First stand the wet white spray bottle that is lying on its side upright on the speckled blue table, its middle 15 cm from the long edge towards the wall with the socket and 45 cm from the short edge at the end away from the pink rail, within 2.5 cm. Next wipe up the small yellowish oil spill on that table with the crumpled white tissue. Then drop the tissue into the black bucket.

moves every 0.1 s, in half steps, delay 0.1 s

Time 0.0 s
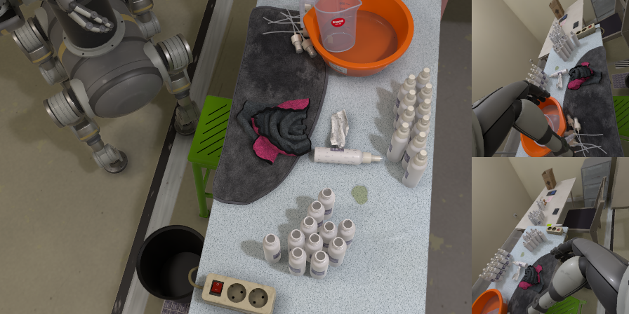C564 R422700427583553520498538408080t513490603i518589604m503590605r489590602l476588586e342699383 L493738486500600500451500587081t513510603i518411604m503410605r489410602l476412586e450691578

hold
L502500499
L508496497499498498500
L520492493498494494500
L534486489496492488500
L545478483493490485500
L556470477491488482500
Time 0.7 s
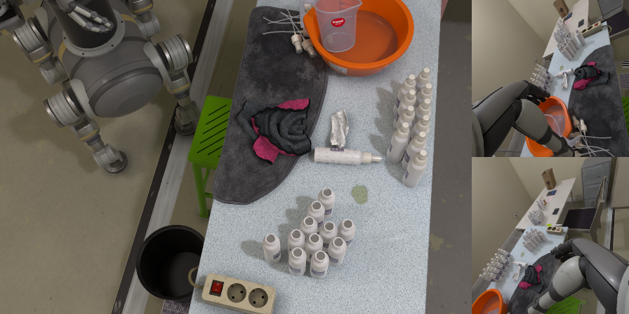C564 R421700427583553520498538408080t513490603i518589604m503590605r489590602l476588586e342699383 L497737485505600498448504585081t513510603i518411604m503410605r489410602l476412586e451689576

L562462470490488477500e514464469
L568456460488488474500e516458462
L571450451485492474500e523460457
L571444441482496473500e526462452
L566442432479502473500e528462448
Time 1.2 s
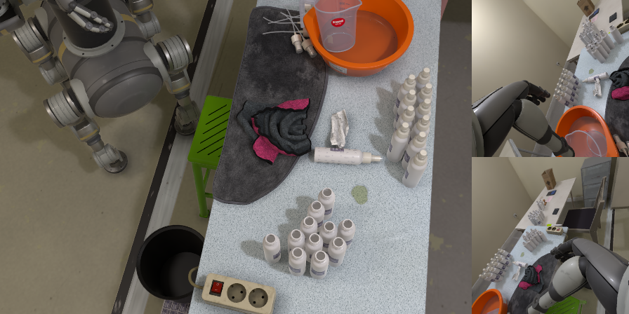C564 R421700427583553520498538408080t513490603i518589604m503590605r489590602l476588586e342699383 L515725475526596489443524578081t513510603i518411604m503410605r489410602l476412586e456680567

L556444419478508474500e532464443
L545448410477516477500e535468438
L532456400480524480500e539474432
L518468395482528486500e542482430
L504482394487534493500e544490429
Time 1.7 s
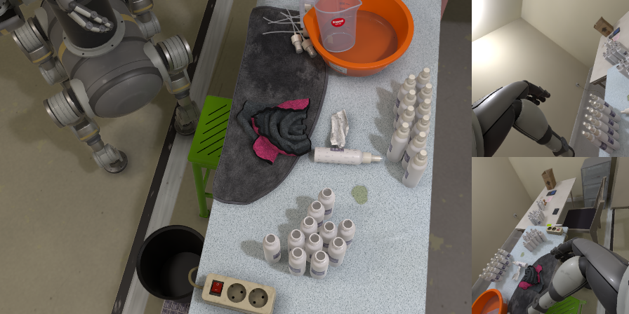C564 R422700427583553520498538408080t513490603i518589604m503590605r489590602l476588586e342699383 L530711451543584468460550576081t513510603i518411604m503410605r489410602l476412586e465670550

L494498396492538499500e545498427
L483518402496540505500e548504428
L475536411505542509500e549512429
L471550424511540514500e545518430
L472564438516536518500e542522433
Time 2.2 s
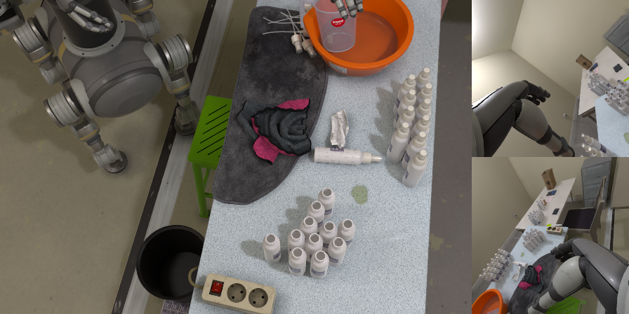C564 R421700427583553520498538408080t513490603i518589604m503590605r489590602l476588586e342698383 L527712423527583451488554583081t513510603i518411604m503410605r489410602l476412586e477668529

L471574452522532519500e538526435
L474578467525528519500e535530440
L480580480529524521500e533532444
L484580489532518518500e529532450
L487574500532514516500e525532458
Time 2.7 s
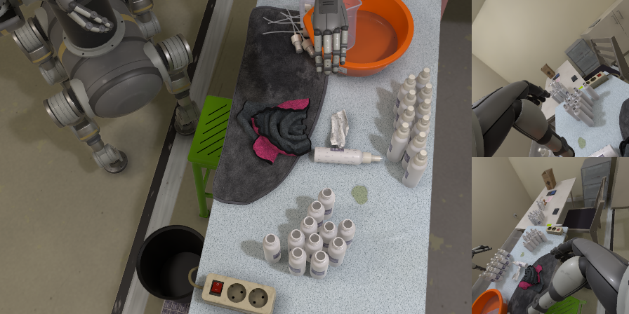C564 R421700427583553520498538408080t513490603i518589604m503590605r489590602l476588586e342699383 L519731412501593463505536593081t513510603i518411604m503410605r489410602l476412586e487675512

L491568505531510514500e521530461
L496562508527506512500e518528468
L500552510525504509500e513524477
L500540510520504507500e510520480
L499532508514502505500e509516485
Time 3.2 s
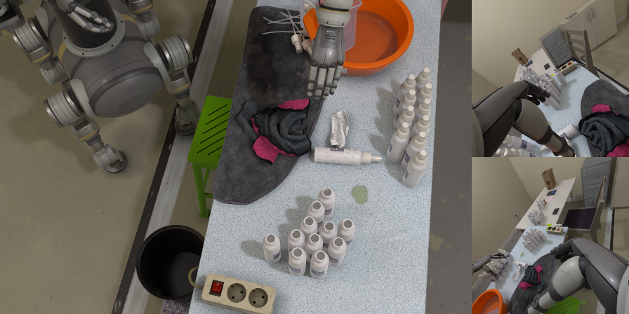C564 R422700427582553520498538408080t513490603i518589604m503590605r489590602l476588586e342699383 L516751413484598494512508599081t513510603i518411604m503410605r489410602l476412586e493683502

L499520506510500503500e504508492
L501508504
L500502500
hold
L500500500
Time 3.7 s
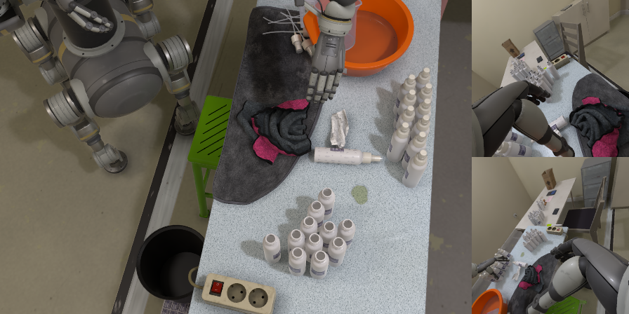C564 R422700427583553520498538408080t513490603i518589604m503590605r489590602l476588586e342699383 L516756415481598502512500599081t513510603i518411604m503410605r489410602l476412586e494686500

hold
R500506497 L502508499
R505522494503500500500e509522488 L500528497503500500500e507520492
R505542491504500502500e521538479 L502548496504500502500e511536491
R506554488e530548474 L505560496e515544496
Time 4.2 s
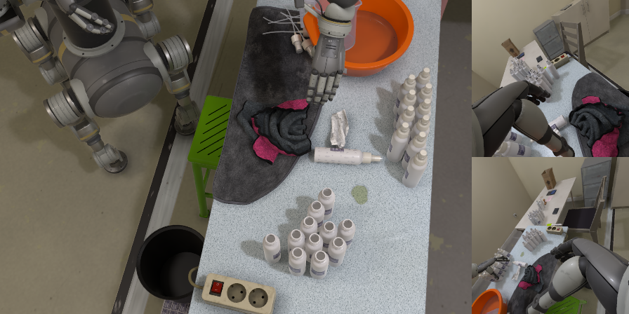C564 R422702427583553520498539408080t513490603i518589604m503590605r489590602l476588586e343701382 L516758415481598503512500599081t513510603i518411604m503410605r489410602l476412586e495687499

R509564483505500504500e528560471 L502548499e512538503
R511570479509500505500e520572470 L496532505e508532507
R513566475509500505500e516570472 L497524502e506528508
R513546480508500504500e514550479 L500516500497500500500e500522510
L498496501e497508510
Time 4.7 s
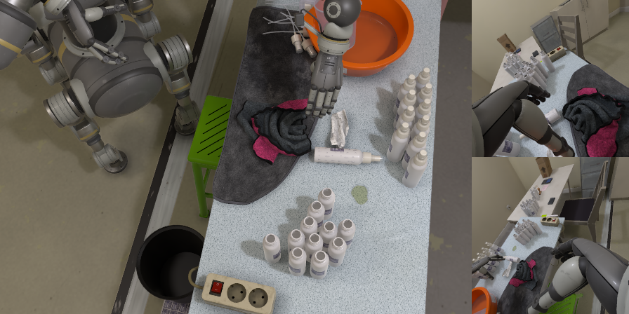C564 R425720421580555524496545411080t513490603i518589604m503590605r489590602l476588586e349718374 L516772415480598504512499599081t513510603i518411604m503410605r489410602l476412586e498698499

hold
R497498502
hold
hold
R500500500 L508506494t500498501i500502501m500503500r500503500l500502501
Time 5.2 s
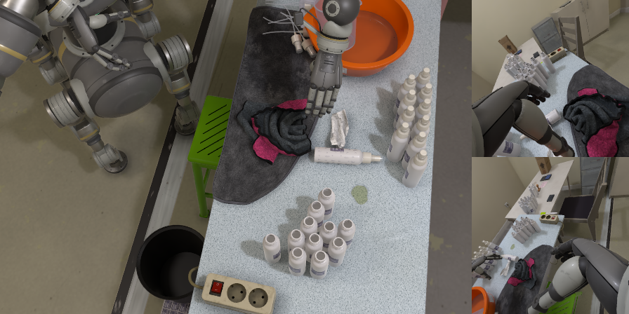C564 R425722420580555525496546411080t513490603i518589604m503590605r489590602l476588586e350720373 L516771415481598502512500599081t513510603i518411604m503410605r489410602l476412586e497699501

L515510486t500494501i500506501m500506500r500506500l500504502
L526522472t500491501i500509501m500509500r500509500l500506503
L538528461t500490500i500510500m500510500r500510500l500506503
L546530455t500490500i500510500m500511500r500511500l500505503
R500500500 L549532452500500497500t500496500i500501500m500501500r500506500l501506502
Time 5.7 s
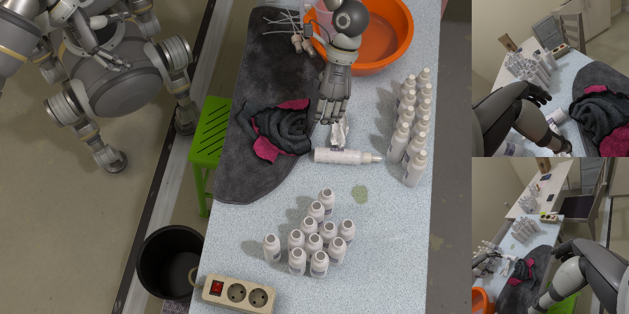C564 R425722420580555525496546411080t513490603i518589604m503590605r489590602l476588586e350720373 L522775409480598503512500599068t513501605i518421605m503420605r490420602l476418589e500703493

L546536452t500483500i500508500m500505500r500505500l501507502
L545538453t500497500i500502500m500503500r500501500l500499500
L540540460t500494500i500503500m500503500r500502500l499499500
L533540464t500505500m500502500r500501500l499500500
L526540472
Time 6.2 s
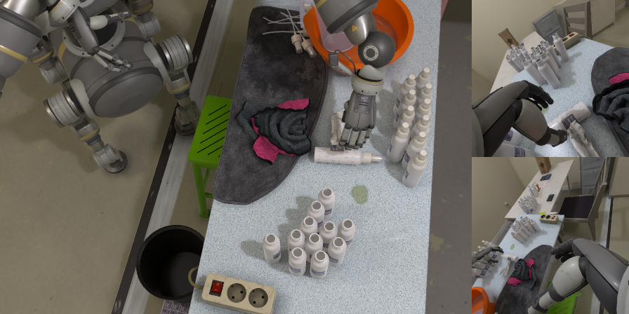C564 R425722420580555525496546411080t513490603i518589604m503590605r489590602l476588586e350720373 L534785397481598503513499599049t513490605i518428606m503427605r490427602l477425592e502717476

L521538479l500501500
L515528483
L510518490
L504508495
hold
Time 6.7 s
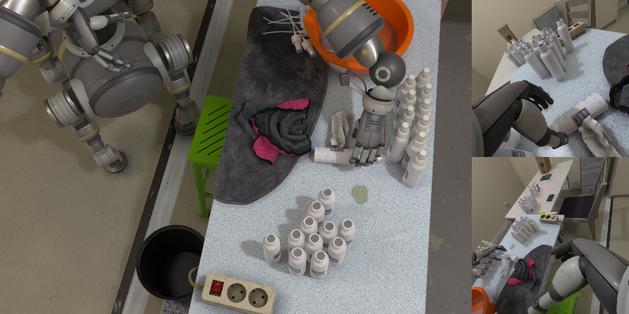C564 R425722420580555525496546411080t513490603i518589604m503590605r489590602l476588586e350720373 L539793391481598503512499599052t513493605i518428606m504428605r490428602l477427592e502728466

hold
L500506500t500499500i500501500m500501500r500501500l500501500
L501512502t500497500
L501518502t500492500i500504500m500502500
L502524499t500500499i500499500m500501500
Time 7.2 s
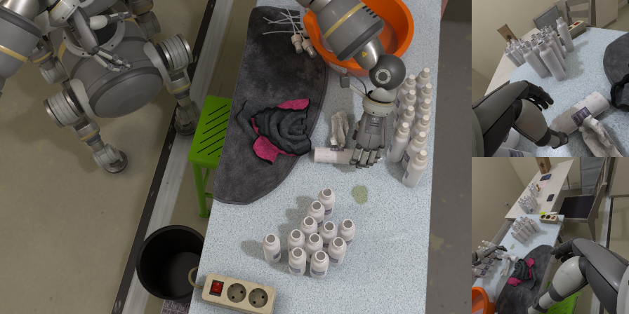C564 R425722420580555525496546411080t513490603i518589604m503590605r489590602l476588586e350720373 L540795391481598503512500599051t513492605i518429606m504429605r490428602l477428592e502729466

L502528499t500502500i500499500
L500528500m500499500
L501526502
L501526502t500498500i500501500m500502500r500502500l500501500
L502520499t500496500i500504500m500504500r500504500l500504500
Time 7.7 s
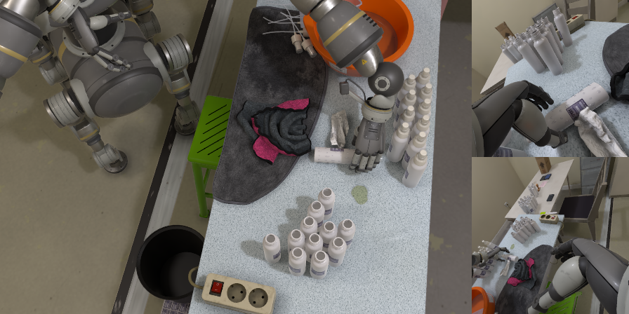C564 R425722420580555525496546411080t513490603i518589604m503590605r489590602l476588586e350720373 L540802391481598503512499599050t513492605i518429606m504429605r490429602l477428592e502734465

L502514499l500503500
L500506500t500493499i500504499
Lt500499500i500501500
hold
Lt500499500i500502500m500502500r500502500l500501500
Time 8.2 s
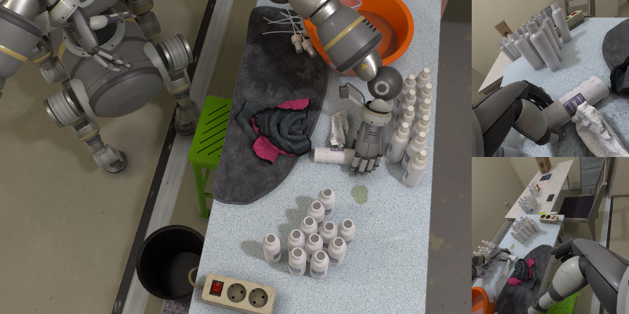C564 R425722420580555525496546411080t513490603i518589604m503590605r489590602l476588586e350720373 L540805391481598503512500599040t513486604i518434605m504433605r490432602l477431592e502736464

Lt500496500i500505500m500505500r500505500l500504500
Li500505500m500505500r500505500
Lt500496500i500505500m500505500r500505500l500504500
Lt500496500i500505500m500505500r500505500l500504500
Lt500501500i500501500m500505500r500505500l500504500
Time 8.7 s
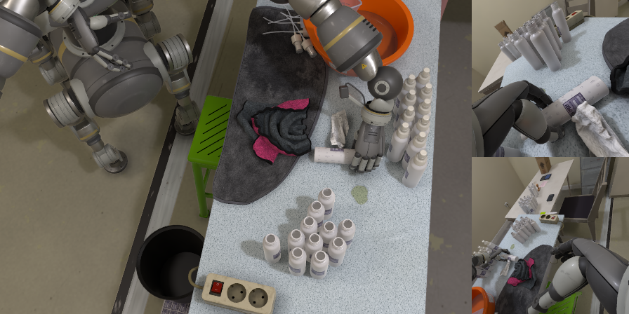C564 R425722420580555525496546411080t513490603i518589604m503590605r489590602l476588586e350720373 L540805391481598503512500599033t513484605i518438606m504438605r490438602l477435592e502736464

Lt500495499i500503499m500501499r500506500l500505500
Lt501482496i500509498m500503499r500504500l500505500
Lt502471491i500514496m500505497
Lt503470490i499516496m500508498
Li499517495m500509497r500502500l500502500
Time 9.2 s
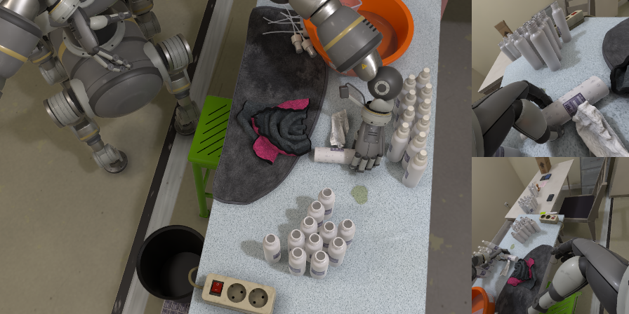C564 R425722420580555525496546411080t513490603i518589604m503590605r489590602l476588586e350720373 L540805391481598503512500599029t513481604i518440605m504440605r490444602l476442592e502736464

Li499518495m500510497
hold
hold
hold
L500492497
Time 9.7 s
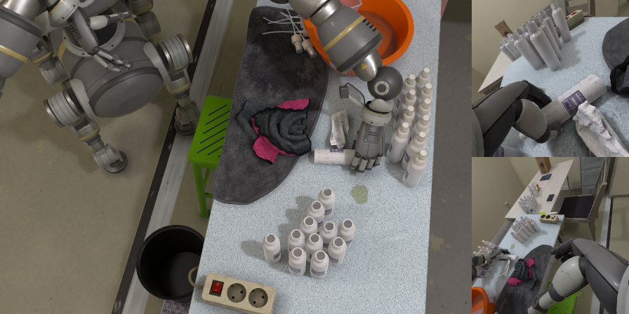C564 R425722420580555525496546411080t513490603i518589604m503590605r489590602l476588586e350720373 L540805391481598503512500599027t513480604i517440605m503441605r490446602l476444592e502736464

L498482494
L497470492499500498500t501477492i500516496m501508498
L495460491497502492500t500482495i501514497m501506499
L495458494495504484500t500480494m500507498
L493460498495504476500t501477493i500516496m500508498l501502500
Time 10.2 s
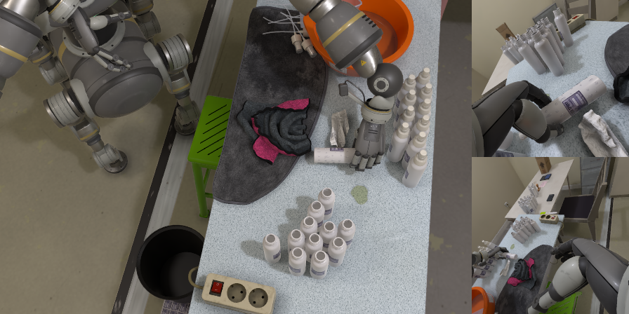C564 R425722420580555525496546411080t513490603i518589604m503590605r489590602l476588586e350720373 L540799389484599502513500599027t513480604i517439605m504441605r490446602l476444592e502731465

L494464502492506470500t501474491i499518495m500509497r500504498
L492466503490508467500t502472490r500505498
L494470505489506466500r500504499l500501499
L494470505490506465500r500502500
L494470505490508465500
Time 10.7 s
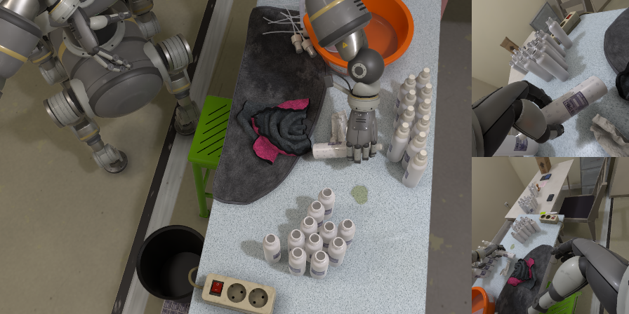C564 R425722420580555525496546411080t513490603i518589604m503590605r489590602l476588586e350721373 L539790390512599494519504598027t513480604i517440606m503442605r489447602l477445592e501716474

L494470502490508465500
L495472504490506465500
L495472504490506465500
L498478504489508466500
L504486505490508467500
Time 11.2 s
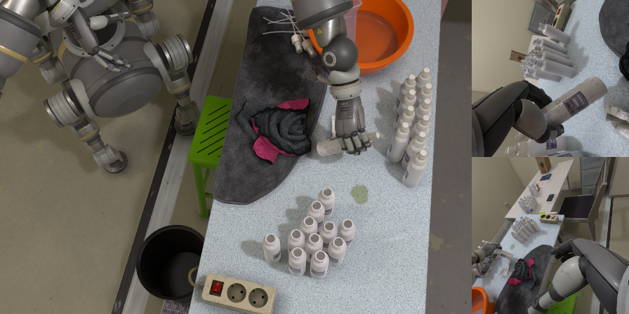C564 R425722420580555525496546411080t513490603i518589604m503590605r489590602l476588586e350721373 L539782390541590484526505596027t513480604i517440606m503442605r489447602l477445591e498705480

L510498507492506466500
L514504505490506465500
L515508503490508465500
L518510507490508465500e507512500
L518510507489506466500e511518504
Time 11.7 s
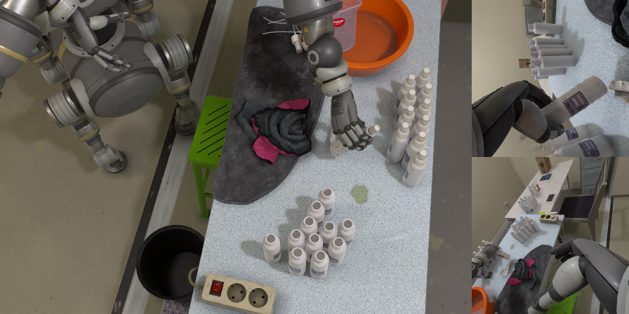C564 R425722420580555525496546411080t513490603i518589604m503590605r489590602l476588586e350720373 L542780391568567472535504594026t513480604i517440606m503442605r489447602l477445591e498704483

L515510503489506466500e522534519
L518512507490506465500t501473490l499501500e524540522
L519510505490506465500
L515510503490506467500
L515508503491506472500
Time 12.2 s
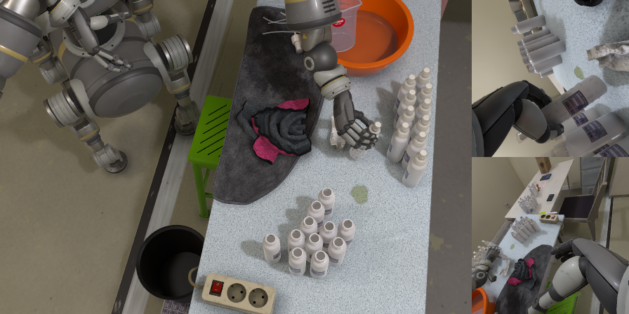C564 R425723420580555525496546411080t513490603i518589604m503590605r489590602l476588586e350721373 L547782392584538462541500591026t513480604i517440606m503442605r489447602l476445591e503712486

L512506506493504478500
L507502502496504485500
L503502500
hold
hold
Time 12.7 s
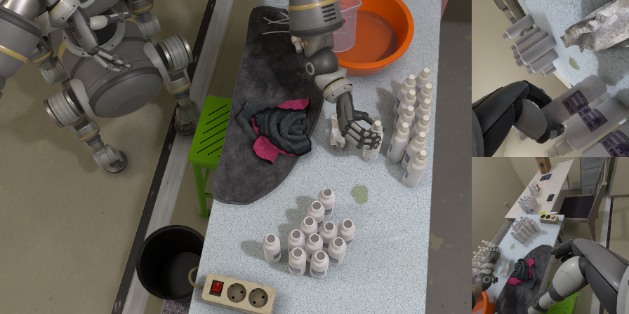C564 R425722420580555525496546411080t513490603i518589604m503590605r489590602l476588586e350721373 L550783393588520457544497589026t513479604i517440606m503442605r489447602l476445591e505717487

hold
L500502500
L501506502
L501508502
L501510502t500473490i500518494l501501500
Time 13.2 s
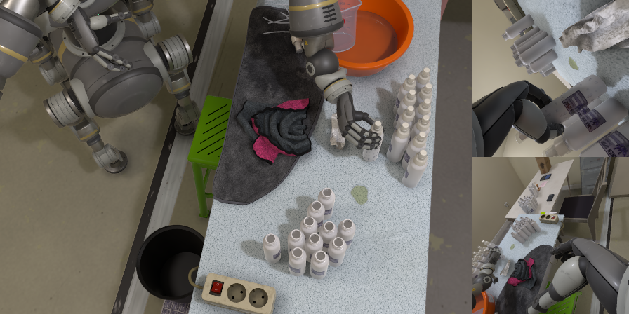C564 R425722420580555525496546411080t513490603i518589604m503590605r489590602l476588586e350721373 L550784393588521457544497590026t513479604i517440606m503442605r489447602l476445591e505718486

L498510501
L498510501
L500510500
L500510500
L500510500
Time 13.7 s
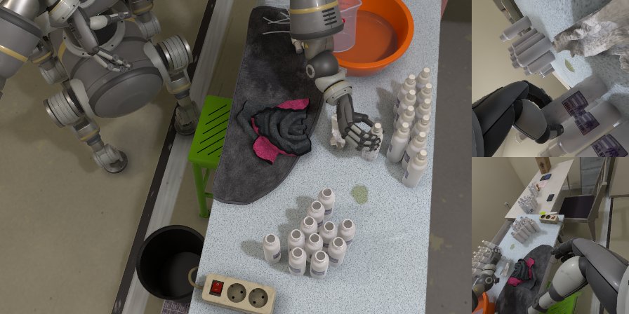C564 R425722420580555525496546411080t513490603i518589604m503590605r489590602l476588586e350721373 L550786393588521457544497590026t512480604i518441605m503442605r489447602l476444592e506720486

L500500500500500500500
hold
hold
hold
hold
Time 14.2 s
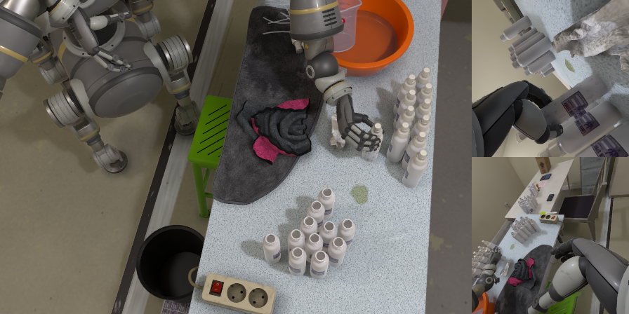C564 R425723420580555525496546411080t513490603i518589604m503590605r489590602l476588586e350721373 L550786393588520457544497590026t512480604i518441605m503442605r489447602l476444592e506720486

hold
Lt501479494i499513497m500505499
Lt500493498i500504499m500502499r500501500l500501500
Lt500501500i501500500m500499500r500499500l500499500
Li500499500
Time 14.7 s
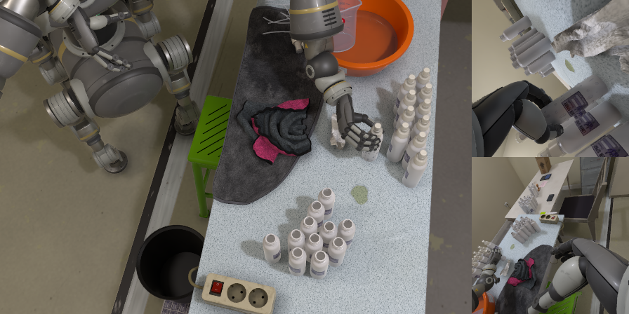C564 R425722420580555525496546411080t513490603i518589604m503590605r489590602l476588586e350721373 L550786393588520457544497590027t512481604i518441605m503441605r489447602l476445592e506720486

Lm500499500r500499500l500498500
Lt500499500i500499500m500499500r500498500l500498500
Lt500501500i500497500m500497500r500496500l500497500
Lt500507500i500493500m500494500r500491500l500492500
Lt500510500i500491500m500491500r500490500l500487500
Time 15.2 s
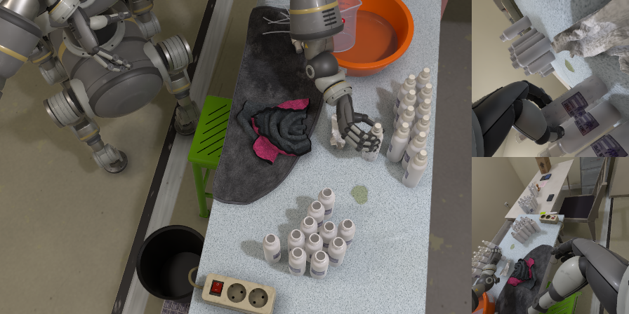C564 R425722420580555525496546411080t513490603i518589604m503590605r489590602l476588586e350721373 L550786393588520457544497590032t512483604i518438605m503439605r489444602l476442592e506720486

L500500500t501509500i500491500m500491500r500489500l501487500
Li500496500m500495500r500490500
Lt500502500
hold
hold
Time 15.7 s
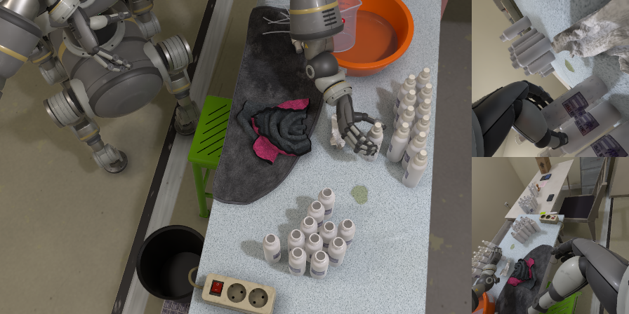C564 R425722420580555525496546411080t513490603i518589604m503590605r489590602l476588586e350721373 L550786393588520457544497590052t513493604i518428605m503429605r489429602l477427592e506720486

hold
hold
Lt500501500i500499500m500498500r500499500l500498500
L494498502t500502500i500497500m500496500r500497500l501499500
L489496506500498500500l500499500
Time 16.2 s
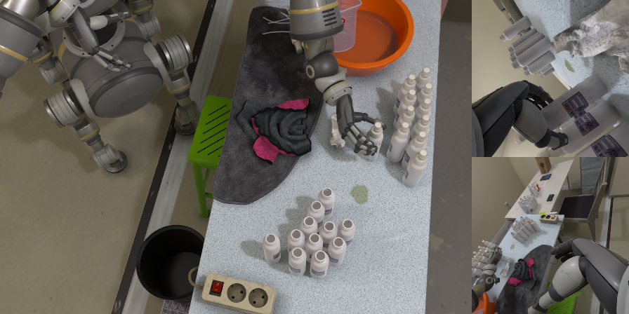C564 R425722420580555525496546411080t513490603i518589604m503590605r489590602l476588586e350721373 L550786393588520457544497590053t512494604i518428605m503429605r489428602l477426592e506720486

L479492511498496501500l500499500
L470490513498496504500
L465488517496494505500
L465488517495492506500l500499500
L469490516490488510500
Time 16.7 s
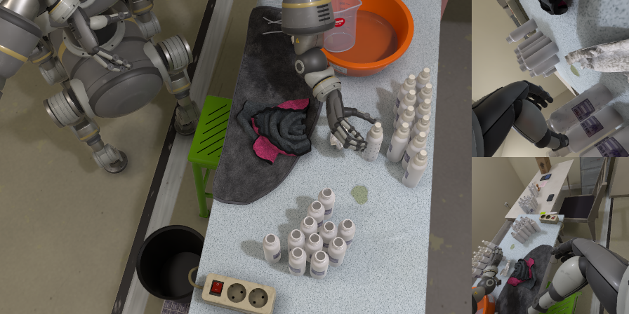C564 R425722420580555525496546411080t513490603i518589604m503590605r489590602l476588586e350721373 L544784396589522460541500591058t512495604i518425605m503425605r489425602l477424591e505716489

L474494512488484514500
L480496507485480517500e499496498
L485496507482478519500e500502493
L485498507480476520500e500504490
L485500507481476522500
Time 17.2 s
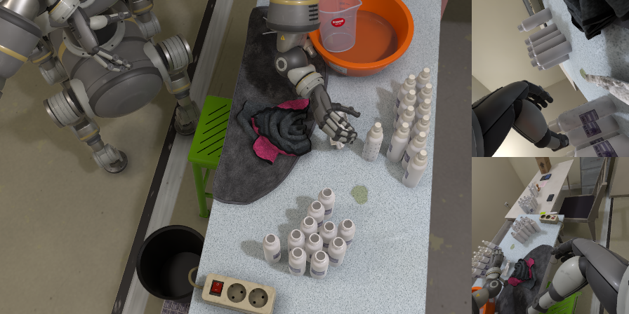C564 R425722420580555525496546411080t513490603i518589604m503590605r489590602l476588586e350721373 L538783399591528469528514595058t512495604i518425605m503425605r489425602l477424591e505715490

L485498507483476521500
L486496508482476519500
L486496505482476519500
L486498505480478520500
L486498508480478520500
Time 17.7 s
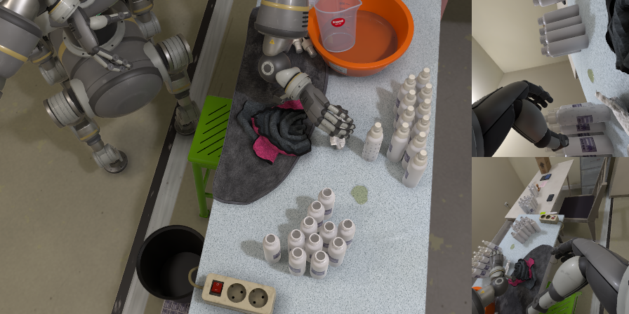C564 R425722420580555525496546411080t513490603i518589604m503590605r489590602l476588586e350721373 L534782402589542484501534594058t512495604i518425605m503425605r489425602l477424591e505717488

L486498508483476521500
L486498505483476521500
L491500505482476519500
L495504506480476520500
L498506504481476522500
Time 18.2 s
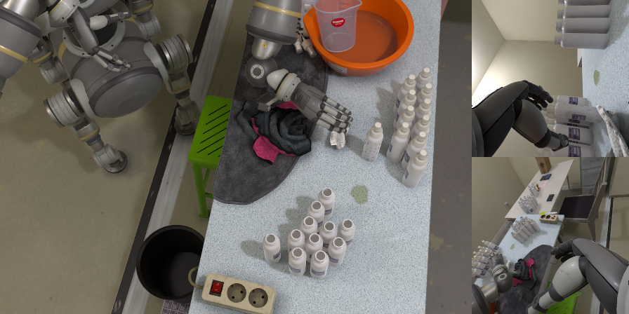C564 R425722420580555525496546411080t513490603i518589604m503590605r489590602l476588586e350721373 L530782404581558495470548582058t512495604i518425605m503425605r489425602l477424591e506719487

L500508503483476521500
L501510502482476519500
L501510502482476519500
L501510502482478519500
L502508503480478520500
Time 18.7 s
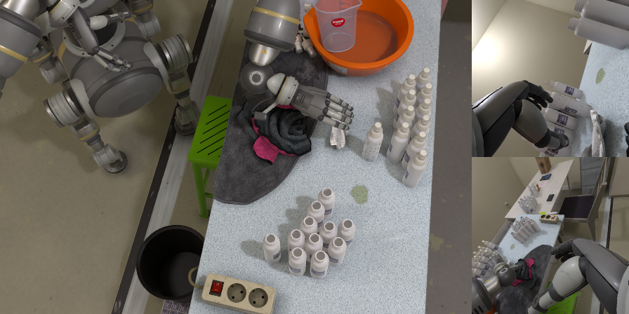C564 R425722420580555525496546411080t513490603i518589604m503590605r489590602l476588586e350721373 L529785405569573501443553563058t512495604i518425605m503425605r489425602l477424591e506723484

L504510505481476522500
L502510503483476521500
L500510503483476521500
L501510504480476520500
L504510505480476520500
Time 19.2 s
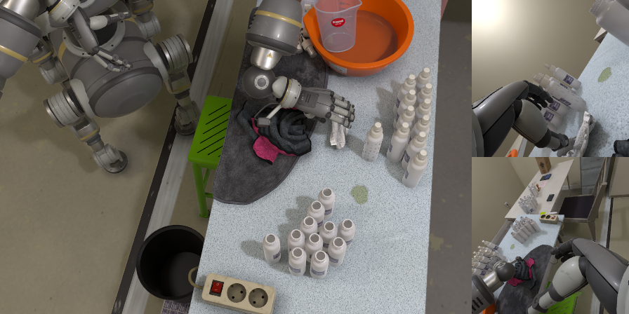C564 R425722420580555525496546411080t513490603i518589604m503590605r489590602l476588586e350721373 L529788406553585501422548539058t512495604i518425605m503425605r489425602l477424591e507726484

L502510503483478518500
L502508503485482517500
L502506503490486513500
L501504502493492508500
L499502498497496502500
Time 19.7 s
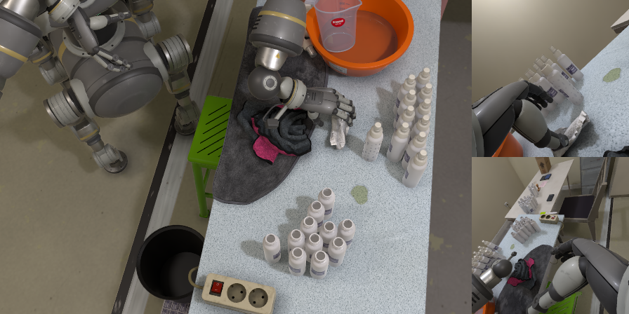C564 R425722420580555525496546411080t513490603i518589604m503590605r489590602l476588586e350721373 L529791407538592496409539516058t512495604i518425605m503425605r489425602l477424591e508728484

hold
hold
L504508499500500503500t500496500i500503500m500504500r500503500l500503500
L509520498500498507500i500505500m500505500r500505500l500505500
L513532500503496510500l500503500
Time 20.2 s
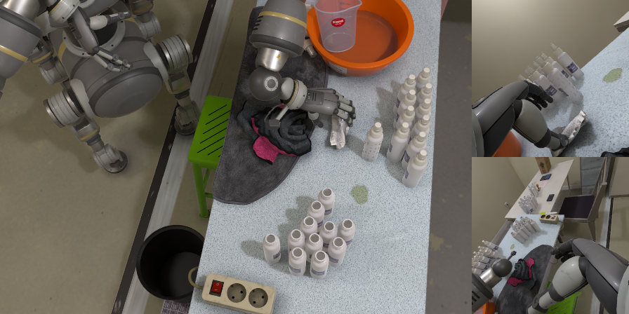C564 R425722420580555525496546411080t513490603i518589604m503590605r489590602l476588586e350721373 L529792407537593495408537514056t512495604i518426605m503426605r489425602l477425592e508729484

L514540499501496512500t501494500m500501500r500503500l500501499
L512540499501496512500t500499500m500501500l499495499
L507534500501496512500t500496500i500503500m500501500l499498498
L504524499502496509500t500490499i499507500m500504500
L500518500501498504500t500501500i500501500m500501500l499499499
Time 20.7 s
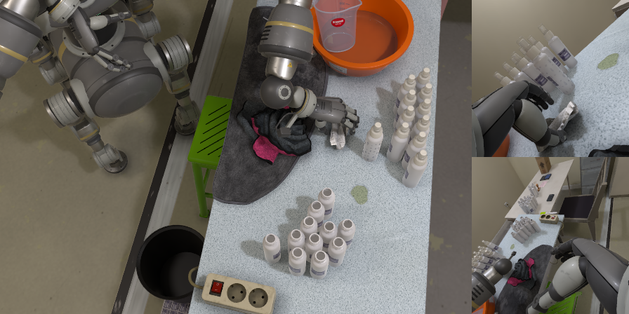C564 R425722420580555525496546411080t513490603i518589604m503590605r489590602l476588586e350721373 L532802407527596498404527510046t513489604i518431605m503430605r489430602l477429593e508732482

L500510500500498503500l500499500
Li500497500
Lt500502500l501501500
Lt500498500i500502500m500501500r500502500l500502500
Lt500495500i500505500m500505500r500505500l500505500
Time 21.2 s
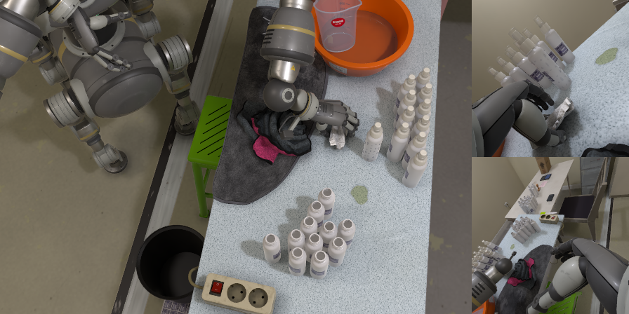C564 R425722420580555525496546411080t513490603i518589604m503590605r489590602l476588586e350721373 L532804407524597498403524509046t512490604i518432605m503431605r489430602l477429592e508733481

L500502500t500495500r500505500
Lt500496500i500505500m500505500r500505500l500504500
Lt500496500i500505500m500505500r500506500l500505500
Lt500496500i500506500m500504500r500506500
Lt500496500i500506500m500504500r500506500l500505500
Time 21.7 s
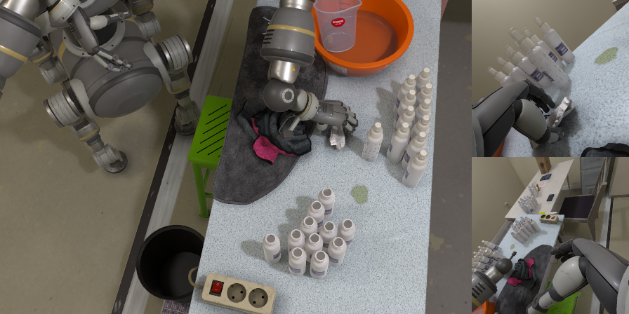C564 R425722420580555525496546411080t513490603i518589604m503590605r489590602l476588586e350721373 L532804407524597498403524509033t513484604i518439606m503438605r489437602l477435592e508733481

Lt500496500i500506500m500504500r500506500l500505500
Lt500496500i500506500m500504500r500506500l500505500
Lt500496500i500506500m500504500r500506500l500505500
Lt500496500i500506500m500504500r500506500l500505500
Lt500496500i500506500m500504500r500506500l500505500
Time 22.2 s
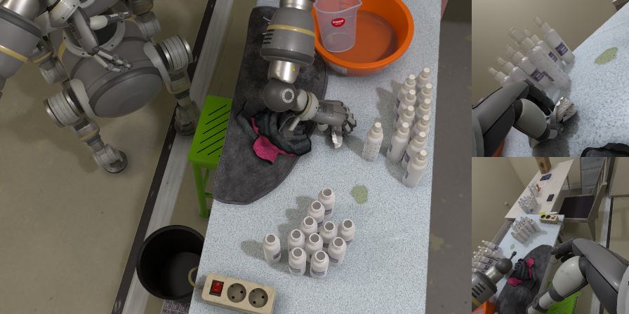C564 R425722420580555525496546411080t513490603i518589604m503590605r489590602l476588586e350721373 L532804407524597498403524509019t513478604i518448606m503444605r489447603l477443592e508733481

Lt500496500i500506500m500505500r500506500l500506500
Lt500495500i500507499m500505500r500506500l500506500
Lt500495500i500507499m500505500r500506499l501506500
Lt500495500i500506499m500505500r500506499l501506500
Lt500495500i500504499m500505500r500505500l500506500
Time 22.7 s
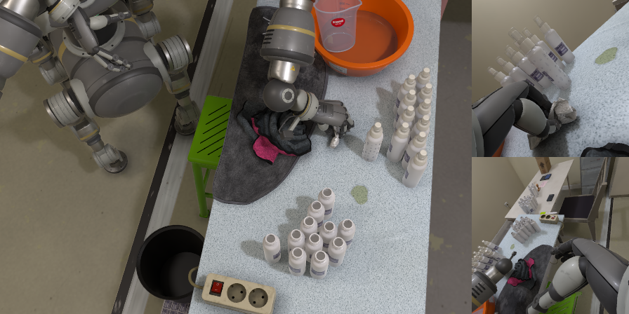C564 R425722420580555525496546411080t513490603i518589604m503590605r489590602l476588586e350721373 L532804407524597498403524509005t513472605i518458605m503451605r489457602l476452592e508733481

Lt500494500i500503499m500505500l500506500
Lt500493500m500505500
Lt500492499m500505500
Lt500491499m500505500
Lt501490497i499506498m500501499
